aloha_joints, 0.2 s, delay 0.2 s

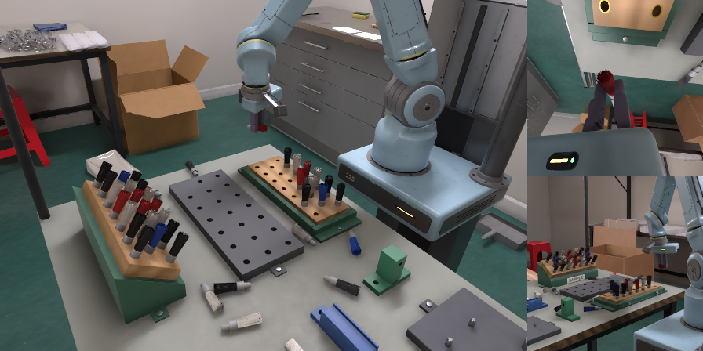R joints 23 21 -5 126 -19 41 42, 392 -200 901, -8 -9 -99, 96 28 -10, 12. Torso joints 466. Base. Camera 879 525 1307, -49 -69 -53, -83 56 3
[0.407, 0.372, -0.094, 2.191, -0.328, 0.710, 0.727, 0.17, 0.466, 0.000, 0.000, 0.000]

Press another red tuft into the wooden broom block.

[0.482, 0.424, 0.024, 2.080, -0.291, 1.055, 0.406, 0.00, 0.466, 0.000, 0.000, 0.000]
